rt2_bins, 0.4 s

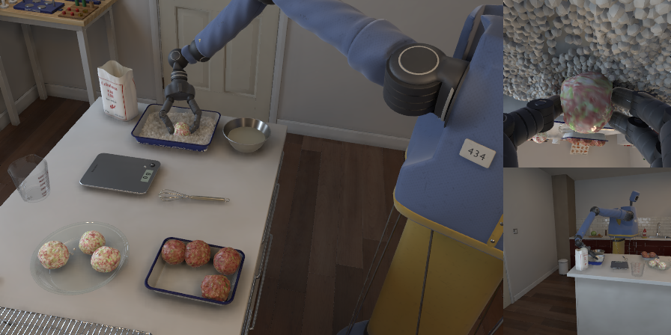R 29 -988 941, 55 49 -67, -68 74 -1, 49, tips 0 -36 176, 15 35 177, -15 36 178. Base. Camera 1088 -60 1890, -67 -40 -62, -55 83 6

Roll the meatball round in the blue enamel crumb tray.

0 128 128 128 128 128 128 197 128 128 128 128 128 128 128 128 128 128 128 128
